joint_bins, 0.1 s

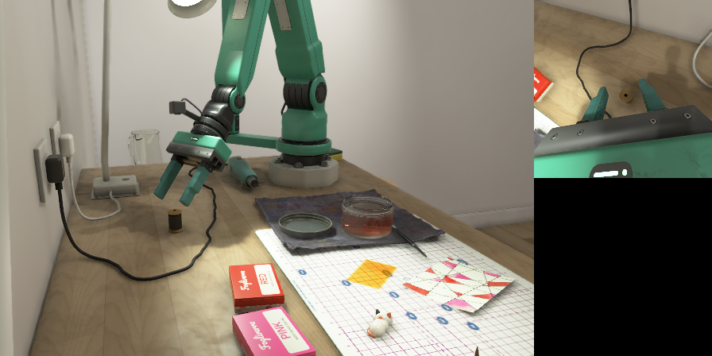R joints 8 18 141 -24 0, 434 -61 784, 70 -10 -71, -13 -99 0, 55. Camera 1074 473 1051, -85 -45 -28, -47 88 0

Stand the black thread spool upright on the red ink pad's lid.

128 134 128 123 128 128
